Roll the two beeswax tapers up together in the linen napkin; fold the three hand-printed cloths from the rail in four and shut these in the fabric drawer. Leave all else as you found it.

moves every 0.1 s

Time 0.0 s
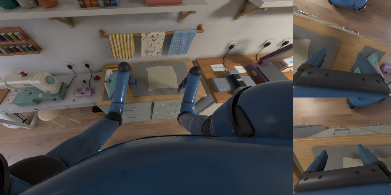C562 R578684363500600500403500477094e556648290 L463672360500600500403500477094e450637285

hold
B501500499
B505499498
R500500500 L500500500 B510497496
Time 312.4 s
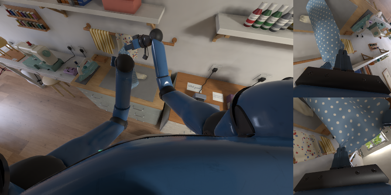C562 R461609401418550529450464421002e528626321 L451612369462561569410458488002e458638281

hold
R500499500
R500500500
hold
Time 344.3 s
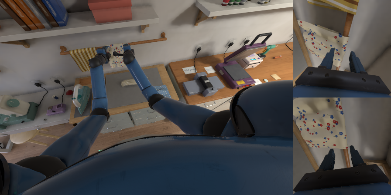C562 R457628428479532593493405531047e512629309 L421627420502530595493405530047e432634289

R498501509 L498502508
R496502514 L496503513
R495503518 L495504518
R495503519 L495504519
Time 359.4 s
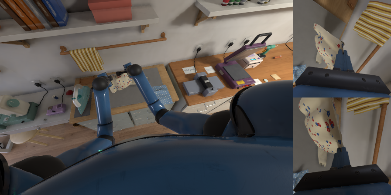C562 R456648390459564565464423553002e522644293 L425648369482566573462427557003e440651258

R494502498499491498500 L500503489498491498500
L500501497499497499500
R500500500500499500500
L500499500500500500500
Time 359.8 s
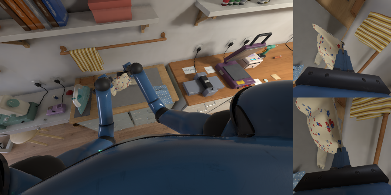C562 R454649389453566559456425550002e522643294 L425649365476569569453430554003e441651257

hold
R500499500
hold
hold
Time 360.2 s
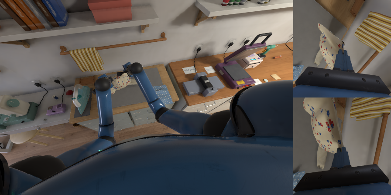C562 R454649389453566559456425549002e522643294 L425649365476569569453430554003e441651257

R494502498499493499500 L501502492499493498500
R488504497499487497500 L501504484497486496500
R487504496499485496500 L502504482497485495500
R488505495499485497500 L502504483497485495500
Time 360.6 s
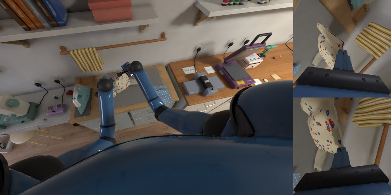C562 R450650389448568552448427544002e521641297 L425650361470571563444433549003e442652256

R488505494499486497500 L502505483497486494500
R488504493499487496500 L502505484498487494500
R488504492500487496500 L502505484498488494500
R488504492500488497500 L502505484498488494500
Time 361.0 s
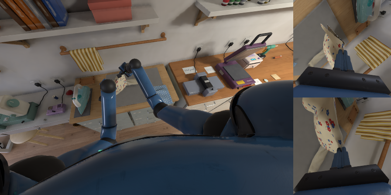C562 R444653385441572537435431531002e519639300 L426653352464577553428441536003e443652255

R488505491500488497500 L502505484499488494500
R488504491500488496500 L503504485499488494500
R488503491501488496500 L503504486500489494500
R488504491501488496500 L503504486500489494500
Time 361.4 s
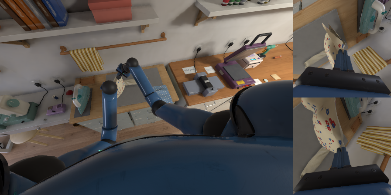C562 R440655382440575528427434520002e516636303 L427654347462580546418448524003e444652253

R488504490501488497500 L503504486500488494500
R488504490501489497500 L503504487500488494500
R488504490501489496500 L503504487501489493500
R488504489502488496500 L503504487501489493500
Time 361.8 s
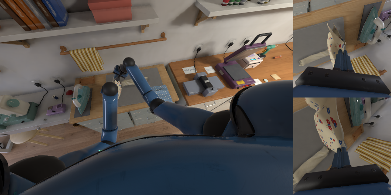C562 R433657377440578517421439503002e513633304 L429657340463584539410457507003e444653251

R488504488502488496500 L503504488501489493500
R487503488502488496500 L503504488502489493500
R487503488502488496500 L503503488502489493500
R488504488502489497500 L503503489502489493500
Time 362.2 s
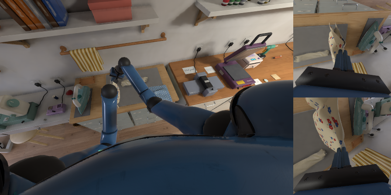C562 R428659372442581508418444486002e509631306 L430659334466587535406467490003e443653248

R489503490502490497500 L503503491502490494500
R490502490502491497500 L502503492502491495500
R493501492502493498500 L502502494502493496500
R496501495501496499500 L501501496502496497500
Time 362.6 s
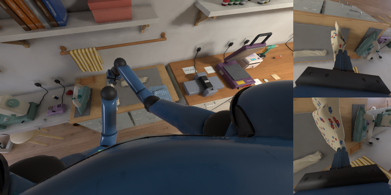C562 R424660368445583503419447474002e506629306 L431660331468589534406475477003e443654246

R498500498500498499500 L501500498501498499500
R499500499
hold
hold
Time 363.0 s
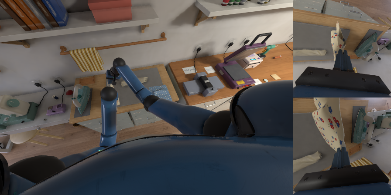C562 R423660367446584502419448472002e505628306 L431660330468589534406476474003e443654246

hold
hold
hold
hold
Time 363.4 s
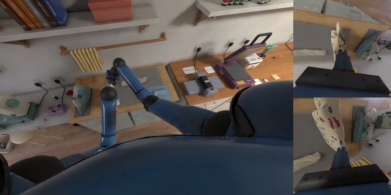C562 R423660367446584502419448472002e505628306 L431660330468589534406476474003e443654246

hold
hold
hold
hold
hold
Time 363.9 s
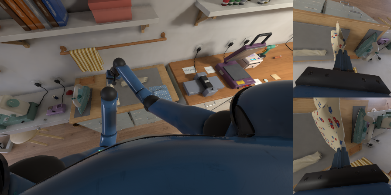C562 R423660367446584502419448472002e505628306 L431660330468589534406476474003e443654246

R503504499501500501500 L503505498501500499500
R506509498502500502500 L506511497
R510512498501499502500 L510513497502500498500
R513513499501499502500 L513513499502501497500
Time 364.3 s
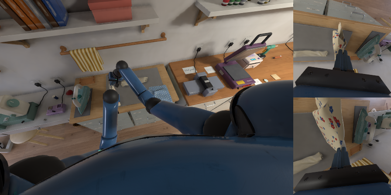C562 R426665367444582503421447471002e508631304 L434665330470589536406479474003e443654242

R518511501501500502500 L518510501502501497500
R522508503501500503500 L522508502502501497500
R524506504501499503500 L524507504502501496500
R524506505501499502500 L524506505502500496500
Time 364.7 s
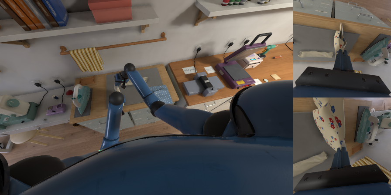C562 R436668368440580504423444469002e515636301 L444669331475589538405484474003e443655240

R523507505501500502500 L524506505502500497500
R523509504500500502500 L523508505502501497500
R522510505500499502500 L522510504502501497500
R522511505501499502500 L522511504502501497500
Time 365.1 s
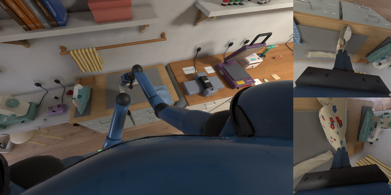C562 R445672370438578504425442469002e521640300 L453672333478589541404488475003e444655240

R521511504500500502500 L522511504
R521512504500500502500 L521511504501501498500
R521513505500500502500 L520512504500501498500
R520514505500500502500 L519513504500501498500
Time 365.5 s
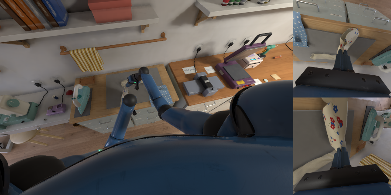C562 R455678372435576504427439469002e526642298 L463678335481589542403491476003e445654241

R520514505500500502500 L519514504
R520515504499500502500 L519515504501502499500
R519515503 L519515503501502498500
R518516504500501501500 L518515503
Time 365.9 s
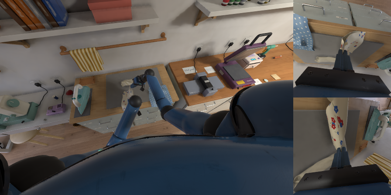C562 R464685374433574503428437469002e531644297 L472685337484589543403493477003e447654243

R518516504 L518516503500500498500
R518517504500500500500 L518517503500501498500
R518517504 L518518504500501498500
R517517504499500500500 L517519504500500498500
